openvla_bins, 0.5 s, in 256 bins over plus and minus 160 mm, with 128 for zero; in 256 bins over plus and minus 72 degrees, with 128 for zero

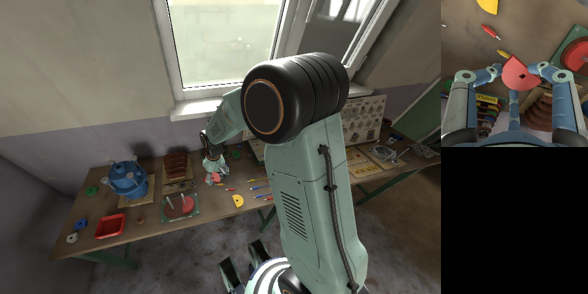R -29 139 708, 0 69 73, -100 6 -6, 49, tips 0 -31 145, 30 16 146, -29 16 146. Base. Head -26 46. Camera 1427, 0 -70 -72

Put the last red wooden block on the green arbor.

67 133 83 129 79 76 62 128 128 128 128 128 128 128 128 128 128 128 128 128 128
